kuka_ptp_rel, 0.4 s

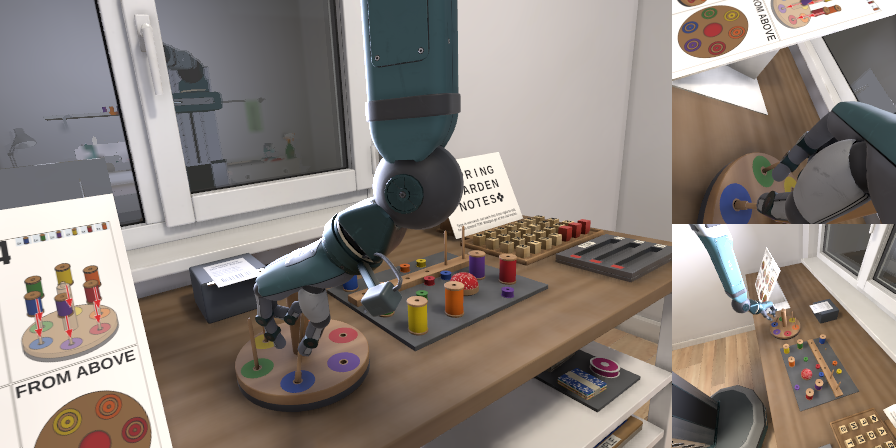R joints -35 80 100 -49 -14, 490 308 79, 26 0 -96, 68 71 19, 6, tips 15 32 125, 16 62 125, 6 44 74. Torso joints 863. Base. Camera 97 427 323, 87 -42 -26, -45 -89 -9

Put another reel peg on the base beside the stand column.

PTP_REL {A1 1.98, A2 -1.11, A3 -1.90, A4 6.69, A5 -2.12}
GRIP(6.8)
